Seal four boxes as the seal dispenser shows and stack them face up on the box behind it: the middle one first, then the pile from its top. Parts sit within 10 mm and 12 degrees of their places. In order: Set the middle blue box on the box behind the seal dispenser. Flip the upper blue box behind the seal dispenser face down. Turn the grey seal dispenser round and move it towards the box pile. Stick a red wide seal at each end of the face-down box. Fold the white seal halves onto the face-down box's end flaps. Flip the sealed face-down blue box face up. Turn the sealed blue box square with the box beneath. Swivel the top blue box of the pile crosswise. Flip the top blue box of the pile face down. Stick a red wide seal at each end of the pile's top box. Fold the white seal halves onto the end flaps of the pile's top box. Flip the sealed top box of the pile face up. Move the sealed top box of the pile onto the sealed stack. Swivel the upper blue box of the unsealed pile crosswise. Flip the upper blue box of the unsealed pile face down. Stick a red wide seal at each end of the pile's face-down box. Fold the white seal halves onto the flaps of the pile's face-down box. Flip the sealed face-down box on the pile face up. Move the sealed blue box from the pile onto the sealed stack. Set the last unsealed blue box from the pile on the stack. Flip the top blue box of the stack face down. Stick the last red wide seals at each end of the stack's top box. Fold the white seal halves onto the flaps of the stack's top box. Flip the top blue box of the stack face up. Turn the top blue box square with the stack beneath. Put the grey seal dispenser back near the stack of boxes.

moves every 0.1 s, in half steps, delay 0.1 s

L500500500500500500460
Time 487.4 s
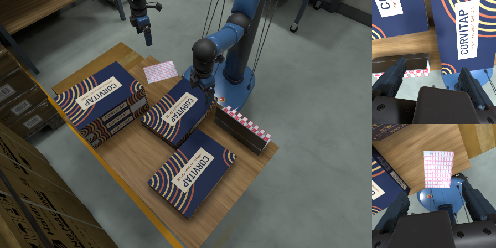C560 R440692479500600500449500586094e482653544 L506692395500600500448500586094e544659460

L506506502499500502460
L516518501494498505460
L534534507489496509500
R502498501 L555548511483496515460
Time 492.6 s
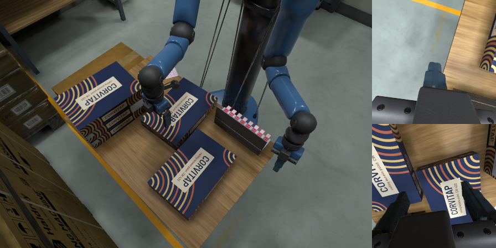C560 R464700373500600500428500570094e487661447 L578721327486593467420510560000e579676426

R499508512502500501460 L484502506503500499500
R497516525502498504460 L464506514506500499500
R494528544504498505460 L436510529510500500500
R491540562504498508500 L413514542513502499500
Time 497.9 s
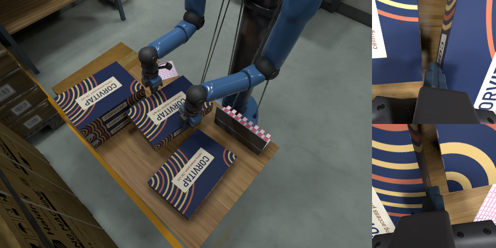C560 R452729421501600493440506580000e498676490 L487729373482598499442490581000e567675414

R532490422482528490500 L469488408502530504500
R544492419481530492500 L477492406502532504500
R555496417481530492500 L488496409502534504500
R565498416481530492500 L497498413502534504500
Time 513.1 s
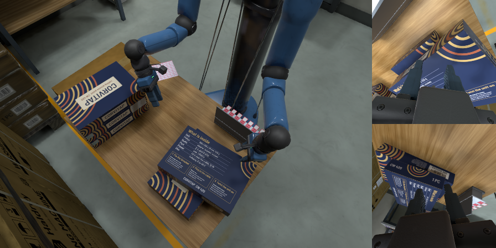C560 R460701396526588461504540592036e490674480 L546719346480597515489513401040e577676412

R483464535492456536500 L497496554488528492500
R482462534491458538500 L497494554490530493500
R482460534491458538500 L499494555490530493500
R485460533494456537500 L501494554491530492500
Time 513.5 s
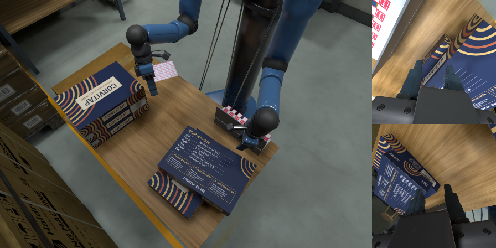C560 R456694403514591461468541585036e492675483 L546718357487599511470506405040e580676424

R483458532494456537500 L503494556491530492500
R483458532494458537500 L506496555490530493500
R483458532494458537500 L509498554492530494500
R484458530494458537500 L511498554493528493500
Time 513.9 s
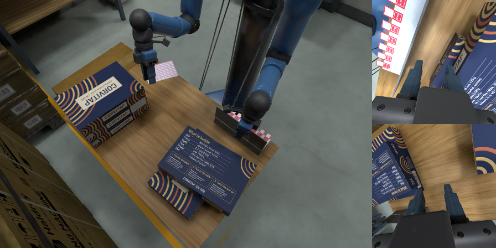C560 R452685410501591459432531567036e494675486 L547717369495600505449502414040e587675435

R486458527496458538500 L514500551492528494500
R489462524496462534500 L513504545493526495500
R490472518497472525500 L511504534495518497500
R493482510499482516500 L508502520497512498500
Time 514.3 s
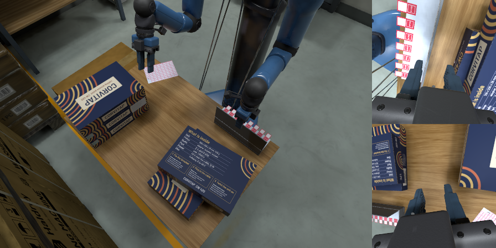C560 R450677416491589455411513545036e495676488 L550717379500600500434500424040e595672443

R497490505 L503500509
R499498502499498502500 L501500503
hold
hold
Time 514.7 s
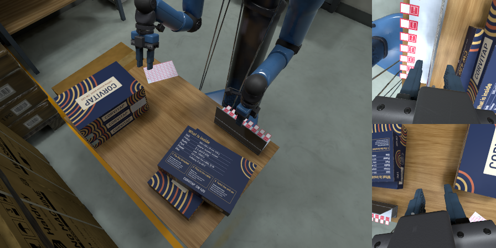C560 R449676416489588454409510541036e496676489 L550717380500600500433500426040e596672444

L500508500
R502500501500502500500 L497518501
L499532502
L500544500
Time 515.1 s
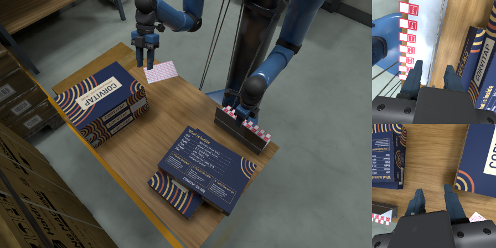C560 R450676416489588454410510542036e496676489 L550723380500600500433500426040e596671444

L500548500
L500544500
L500534500
L500522500
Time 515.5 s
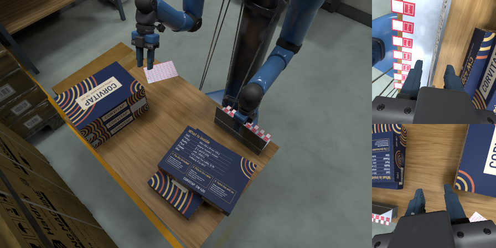C560 R450676416489588454410510542036e496676489 L550731380500600500433500426040e597671445

L500510500
hold
hold
L502500501500500500460
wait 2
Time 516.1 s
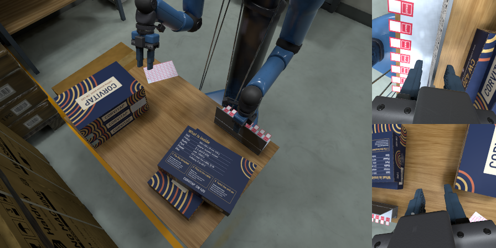C560 R450676416489588454410510542036e496676489 L550732380500600500433500426039e597671445

hold
hold
hold
L498498499
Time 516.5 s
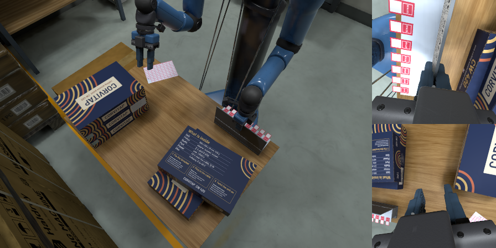C560 R450676416489588454410510542036e496676489 L550732380500600500433500426008e597671445

L498492499505500496500
L496486502507502493500
L485478511508504491500
L467470523511508491500
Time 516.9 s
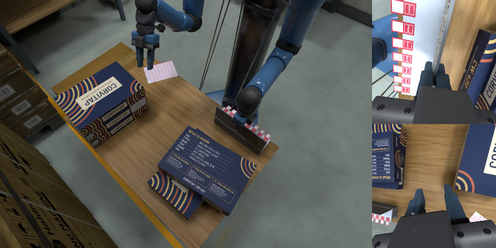C560 R450676416489588454410510542036e496676489 L550732381503600503432505427009e596672442

L448472537509512494500
L431468547504516498500
L425472553501518498500
L425478553503518499500
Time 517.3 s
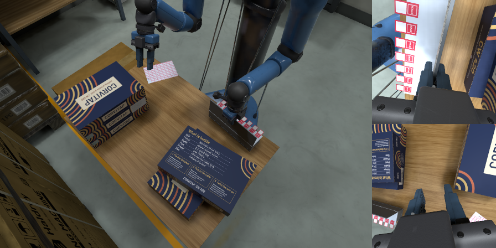C560 R449676416489588454410510542036e496676489 L535728390508600506424510435009e597674433

L428484555503518499500
L428484555503518499500
L427484557503518499500
L425484555503518499500
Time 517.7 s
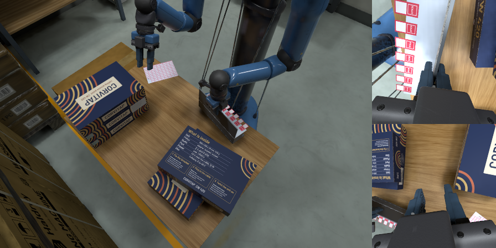C560 R449676416489588454410510542036e496676489 L522727401508600505417509445009e591675425

L427484557502518497500
L429484558502520497500
L429484558503522499500
L427484557503524499500
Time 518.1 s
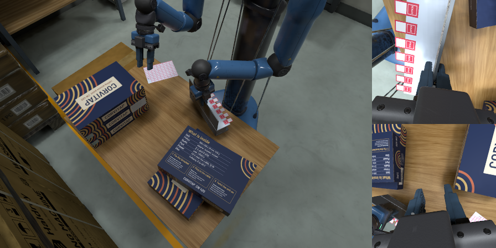C560 R449676416489588454410510542036e496676489 L504727415509600504409510460009e579676421

L425486553501528498500
L424486547501532498500
L430486539501540498500
L441486530501548498500
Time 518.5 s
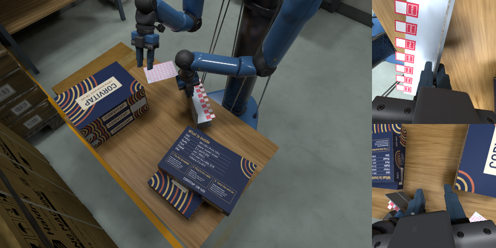C560 R449676416489588454410510542036e496676489 L490727424509600502402509480009e563675421

L465486515501554498500
L488486506502554497500
L512486501501554496500
L523486499499554497500
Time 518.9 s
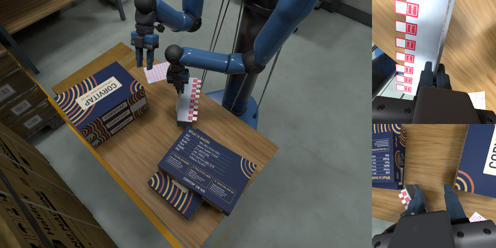C560 R449676416489588454410510542036e496676489 L484727427509600499403509522009e559674422

L528488495498554496500
L524488490498554496500
L521486483499554497500
L515486481498554499500
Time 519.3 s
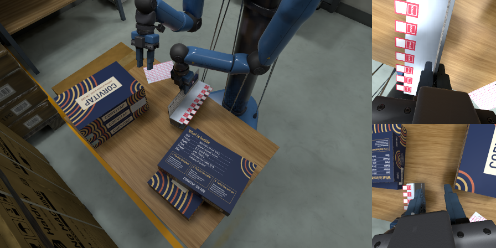C560 R449676416489588454410510542036e496676489 L489727425507600494421509561009e565675422

L511488481497554498500
L509488484497554498500
L507486490497554498500
L505486493497554498500
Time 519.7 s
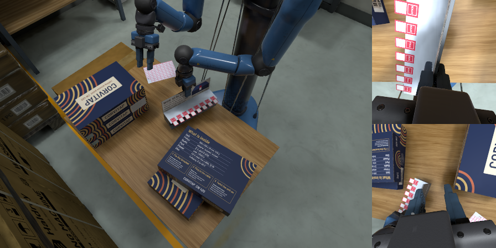C560 R449676416489588454410510542036e496676489 L492727421503600492460509591009e569676421

L502486497498554499500
L503490499498554499500
L499490504496554499500
L497488508494552501500
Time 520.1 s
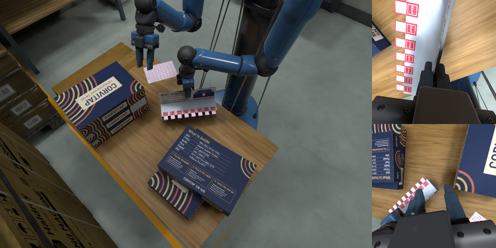C560 R449676416489588454410510542036e496676489 L492727420500600492497508600009e571676421

L496488512494552501500
L500490514496554499500
L498492513496554499500
L496492512496554502500
